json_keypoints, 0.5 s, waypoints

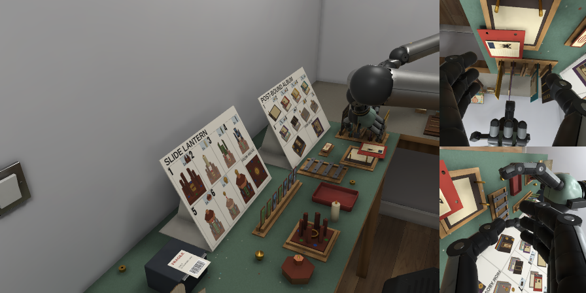R 441 -103 172, 1 90 -43, -1 43 90, 18, tips 0 -19 145, 23 17 147, 0 17 147, -23 17 147. L 441 -21 128, -4 -59 -81, 100 -3 -3, 90, tips 0 54 145, 23 -53 147, 0 -53 147, -23 -53 147. Base. Camera 213 1349 785, 47 -75 -47, -86 -51 -5
{"right": {"points": [439.8, -211.6, 224.3, 440.8, -111.6, 155.2, 440.4, -95.1, 189.6], "thumb": [0.0, -18.7, 144.8], "index": [23.0, 17.5, 146.7], "middle": [0.0, 17.1, 146.8], "ring": [-23.0, 16.8, 146.7]}, "left": {"points": [445.5, 49.2, 225.0, 495.7, -23.0, 126.7, 386.1, -19.8, 129.6], "thumb": [0.0, 54.4, 145.1], "index": [23.0, -52.9, 147.0], "middle": [0.0, -53.0, 147.0], "ring": [-23.0, -53.1, 147.1]}, "base": [0.0, 0.0, 0.000]}

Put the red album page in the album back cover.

{"right": {"points": [454.1, -251.0, 290.1, 438.5, -181.7, 191.6, 419.4, -160.7, 216.6], "thumb": [0.0, -17.8, 144.8], "index": [23.0, 16.5, 146.7], "middle": [0.0, 17.0, 146.9], "ring": [-23.0, 17.0, 146.6]}, "left": {"points": [441.1, -4.7, 211.2, 507.3, -34.3, 93.8, 371.0, -33.4, 95.9], "thumb": [0.0, 68.5, 145.1], "index": [23.0, -66.5, 147.1], "middle": [0.0, -65.6, 147.1], "ring": [-23.0, -65.8, 146.2]}}
